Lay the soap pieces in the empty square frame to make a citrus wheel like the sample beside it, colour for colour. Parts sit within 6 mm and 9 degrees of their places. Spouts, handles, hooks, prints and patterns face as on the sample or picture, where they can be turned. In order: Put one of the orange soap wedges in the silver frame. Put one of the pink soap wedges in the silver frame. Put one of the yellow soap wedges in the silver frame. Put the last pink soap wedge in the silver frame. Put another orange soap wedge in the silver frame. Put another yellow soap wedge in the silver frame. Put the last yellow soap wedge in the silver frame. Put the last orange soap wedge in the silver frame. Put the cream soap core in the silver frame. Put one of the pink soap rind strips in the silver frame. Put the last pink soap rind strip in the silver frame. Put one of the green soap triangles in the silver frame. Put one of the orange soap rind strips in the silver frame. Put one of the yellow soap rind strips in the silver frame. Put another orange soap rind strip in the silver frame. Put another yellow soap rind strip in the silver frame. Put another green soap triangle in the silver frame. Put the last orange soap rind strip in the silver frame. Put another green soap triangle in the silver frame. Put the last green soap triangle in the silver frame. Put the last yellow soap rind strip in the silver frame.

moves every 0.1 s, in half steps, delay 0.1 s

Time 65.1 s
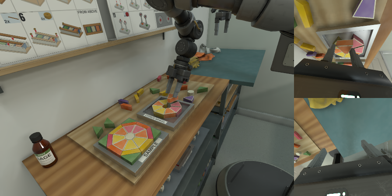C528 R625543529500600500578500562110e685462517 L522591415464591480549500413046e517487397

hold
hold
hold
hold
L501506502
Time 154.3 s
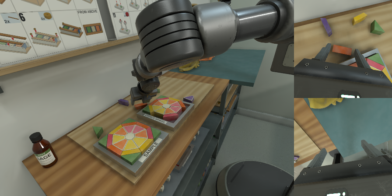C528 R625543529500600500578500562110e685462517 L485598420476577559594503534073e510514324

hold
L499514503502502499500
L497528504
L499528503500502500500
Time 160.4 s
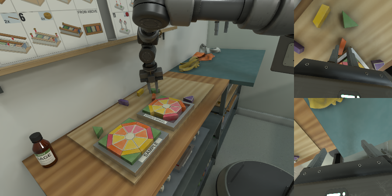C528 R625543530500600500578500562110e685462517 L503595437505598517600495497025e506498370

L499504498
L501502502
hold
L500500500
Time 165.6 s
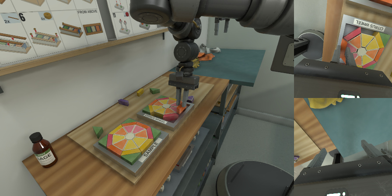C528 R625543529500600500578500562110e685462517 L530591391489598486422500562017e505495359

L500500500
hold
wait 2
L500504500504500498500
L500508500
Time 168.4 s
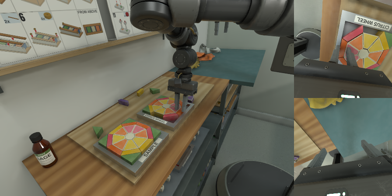C528 R625543529500600500578500562110e685462517 L529597392490599488422500562022e505498359

L466478495504486500500
L441482490509476500519
L420490485512468498500
L409498482515464499500
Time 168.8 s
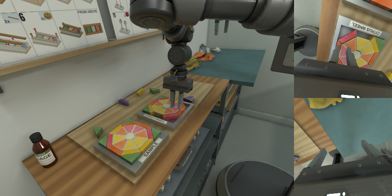C528 R625543530500600500578500562110e685462517 L523593391491599491416498555022e505497349

L405500482515464499500
L406500483513464500500e512516435
L407500485514462502500e512510449
L408500487514462502500
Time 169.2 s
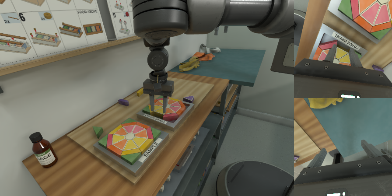C528 R625543529500600500578500562110e685462517 L506593388494600499406495534041e508501332

L409500484513464500500
L409498484515464499500
L406500483516462501500
L407500485514462502500
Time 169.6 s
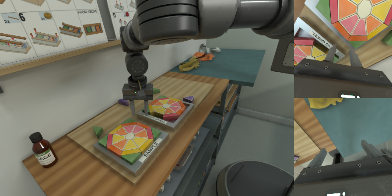C528 R625543529500600500578500562110e685462517 L484593384494599509400494503041e510504325

L407500485513462500500
L407498485515462499500
L407498485516462501500
L409502486514464502500
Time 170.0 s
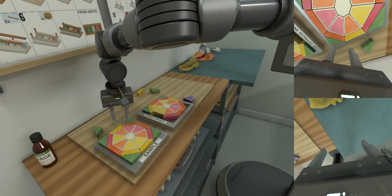C528 R625543529500600500578500562110e685462517 L464593380491598517403496475041e509506326

L417506487512468501500
L432508490512472501500
L450510494509480500500
L470510495504488500500
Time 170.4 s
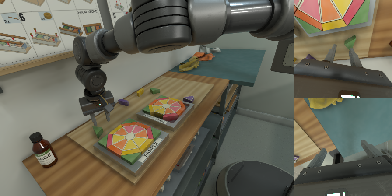C528 R625543529500600500578500562110e685462517 L448594377487596523411499454041e507508331

L488506499
L498504501
hold
hold
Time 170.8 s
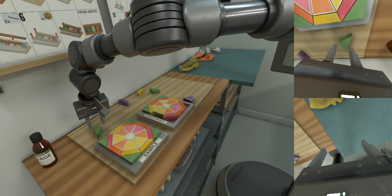C528 R625543529500600500578500562110e685462517 L442595377485596525415501448041e507509334

hold
L500512500
L502524499
L502524499
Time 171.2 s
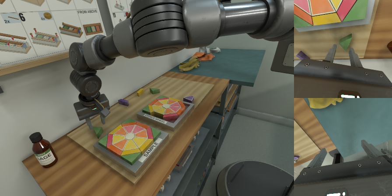C528 R625543529500600500578500562110e685462517 L442597377485596525415500448041e507510334

L500514500
L500506500
L500502500
hold
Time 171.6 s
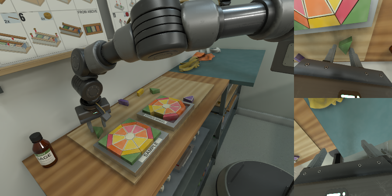C528 R625543529500600500578500562110e685462517 L442600377485596525415500448041e506511335

hold
L500500500500500500489
hold
hold
hold
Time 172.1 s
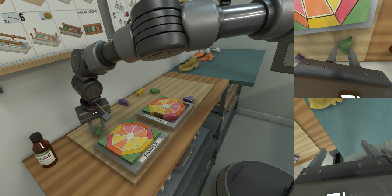C528 R625543529500600500578500562110e685462517 L442600377485596525415500448032e506511335

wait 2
L500488500
L500476500
L501460502
L506452499500502500500
L525456501500516500500
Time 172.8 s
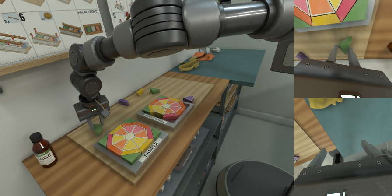C528 R625543529500600500578500562110e685462517 L442596377485596525415500448032e507510334

L547468500500534500500
L571482502500552500500
L587494502500566500500
L594498503500570500500
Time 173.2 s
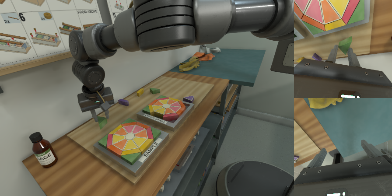C528 R625543529500600500578500562110e685462517 L451589377490596528405500468032e509507326

L593500501500570500500
L596500502499572498500
L596500502501572497500
L596500502501570497500
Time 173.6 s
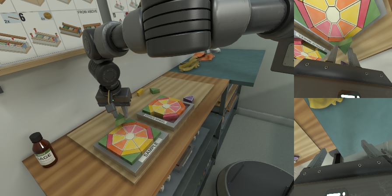C528 R625543529500600500578500562110e685462517 L471589378505596528402499519032e512507318

L596500502499570498500
L594500503500570500500
L597500504500572500500
L596500502499572498500
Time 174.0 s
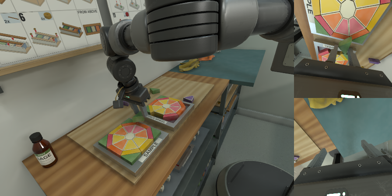C528 R625543529500600500578500562110e685462517 L488589378517596523419500559032e514508315

L594500503499570498500e494488510
L591500502499566498500
L581500503499560498500
L564504501499546498500
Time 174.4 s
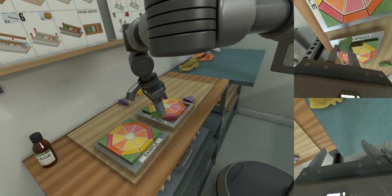C528 R625543529500600500578500562110e685462517 L510589379526596511464500593032e513507317

L541508501501530497500
L522510500501516497500
L506510499
L500508500500500500500
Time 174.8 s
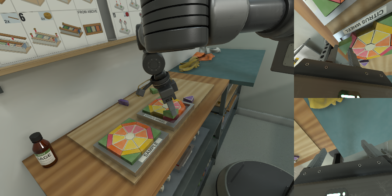C528 R625543529500600500578500562110e685462517 L520590379529596503488500599032e511506320

hold
hold
hold
L500502500
L498506501
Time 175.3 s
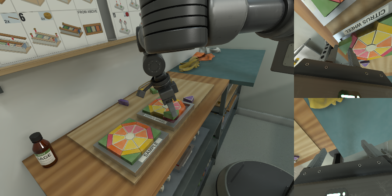C528 R625543529500600500578500562110e685462517 L520591379529596503489500599032e511506320

L498510501502500499500
L500512500
L500510500
L501506502
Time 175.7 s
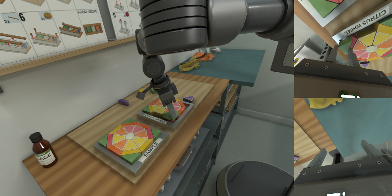C528 R625543529500600500578500562110e685462517 L520593379530595504489499599032e511507320

L499506503
L499506503
L501506502
L501506502
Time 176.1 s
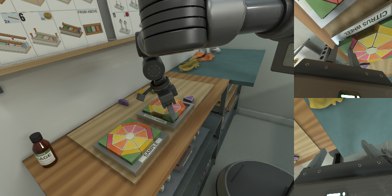C528 R625543529500600500578500562110e685462517 L519595380530595504488499599032e511507321

L500508500
L500508500
L500506500
L500504500
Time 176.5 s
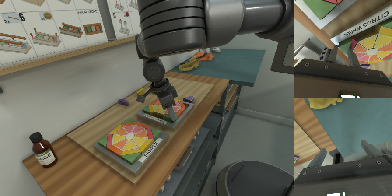C528 R625543529500600500578500562110e685462517 L520596380530595504489499599032e511508322

L500504500
hold
hold
hold
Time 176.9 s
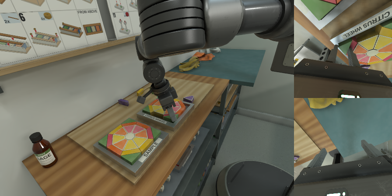C528 R625543529500600500578500562110e685462517 L520597380530595504489499599032e511508322

L502500499500500500505
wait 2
L500500500
L500496500
L500488500
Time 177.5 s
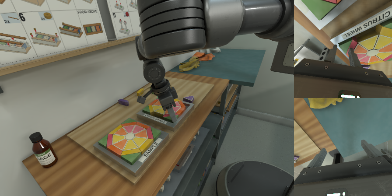C528 R625543529500600500578500562110e685462517 L520597380530595504489499599037e511508322

L497482513499502503500
L492480538501506506500
L487484565502512512504
L481492589502518517500e476470589
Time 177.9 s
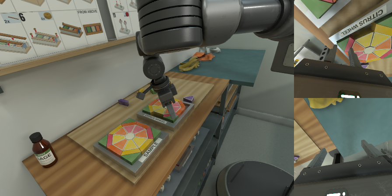C528 R625543529500600500578500562110e685462517 L519594383528596504490499600037e510506324

L479498603503520519500e478470610
L478498606503522519500
L478500606503522519500
L477500604503520519500
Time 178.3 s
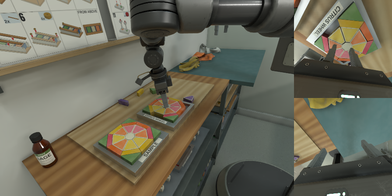C528 R625543530500600500578500562110e685462517 L515593401517598502503497600041e505501346

L478498606503520519500
L478500606504522521500e511486604
L476500607504522521500e518486604
L476498605504522521500
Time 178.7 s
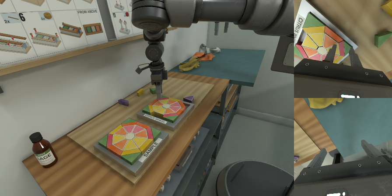C528 R625543529500600500578500562110e685462517 L509593426503600502521497598041e506498369

L479500603505520518500
L480504596505518518500
L481508582504516516500
L487510558502512512500
